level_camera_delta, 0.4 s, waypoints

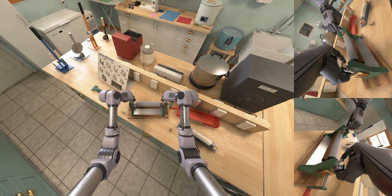R 151 679 371, 0 94 34, -98 -7 20, 21, tips 15 21 124, 23 71 125, 5 43 74, -11 40 66, -27 37 60. L -131 677 370, 0 94 34, -98 7 -20, 21, tips 15 -21 124, 23 -71 125, 5 -43 75, -11 -40 66, -27 -37 60. Base. Head 0 60. Camera 902, 0 87 50, 100 0 0

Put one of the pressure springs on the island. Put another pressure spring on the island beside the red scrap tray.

R499506500500500500499t500499500i500500500m500501500r500500500l500500500 L500508500500500500499t500501500i500500500m500500500r500500500l500500500
